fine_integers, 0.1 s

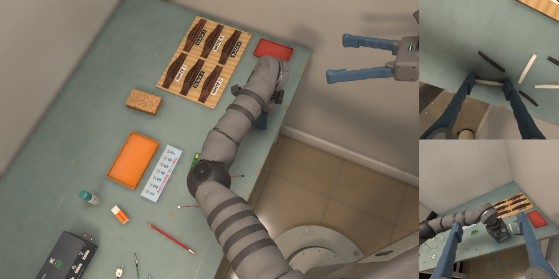R 501 -107 364, 65 65 -39, 60 -75 -27, 124. L 586 16 18, 0 0 -100, 79 -62 0, 66. Camera 182 309 1071, 36 -8 -93, -42 -91 -8
50100,-10711,36357,-21601,-5412,-12675,12400,58555,1581,1799,-28235,-13754,0,6627

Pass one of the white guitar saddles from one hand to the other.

50091,-10710,36361,-21601,-5412,-12676,12400,58554,1576,4101,-28233,-13765,-14,6429
